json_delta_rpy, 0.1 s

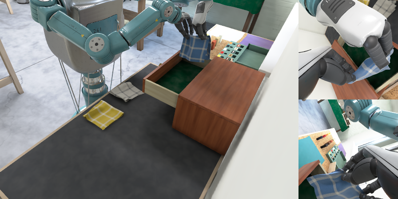R 521 169 279, 37 32 -87, -14 95 29, 0, tips 14 39 125, 22 54 126, 3 54 127. L 600 164 303, 32 32 -89, -13 95 29, 0, tips 14 -38 125, 21 -52 126, 4 -50 126. Base. Camera 926 -669 687, -43 61 -67, 78 62 6

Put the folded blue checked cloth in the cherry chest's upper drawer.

{"right": {"position": {"x": 1.2, "y": 2.9, "z": -6.3}, "rotation": {"roll": 0.4, "pitch": -0.3, "yaw": -0.3}}, "left": {"position": {"x": -0.3, "y": 2.2, "z": -5.7}}}
